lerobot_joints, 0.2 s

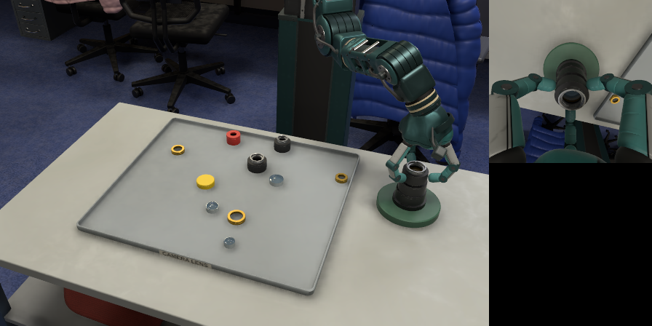R joints -36 29 79 26 -78 139, 461 338 87, 0 0 -100, -20 -98 0, 53, tips 0 -34 139, 31 18 140, -30 17 140. Torso joints 793. Base. Camera 1368 308 755, -75 -28 -60, -34 94 -1
{"j1.pos": -36.1, "j2.pos": 29.2, "j3.pos": 79.4, "j4.pos": 26.2, "j5.pos": -78.2, "j6.pos": 139.5, "grip.pos": 36, "thumb_x.pos": 0.0, "thumb_y.pos": -33.9, "thumb_z.pos": 139.5, "index_x.pos": 31.0, "index_y.pos": 17.9, "index_z.pos": 139.9, "middle_x.pos": -29.6, "middle_y.pos": 17.1, "middle_z.pos": 139.6, "t1.pos": 793.4, "forward.pos": 0.0, "left.pos": 0.0, "turn_left.pos": 0.0}

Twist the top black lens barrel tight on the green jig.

{"j1.pos": -33.7, "j2.pos": 35.5, "j3.pos": 68.2, "j4.pos": 38.4, "j5.pos": -91.8, "j6.pos": 109.4, "grip.pos": 37, "thumb_x.pos": 0.0, "thumb_y.pos": -35.0, "thumb_z.pos": 141.3, "index_x.pos": 31.5, "index_y.pos": 18.6, "index_z.pos": 142.2, "middle_x.pos": -31.0, "middle_y.pos": 17.7, "middle_z.pos": 141.9, "t1.pos": 793.4, "forward.pos": 0.0, "left.pos": 0.0, "turn_left.pos": 0.0}
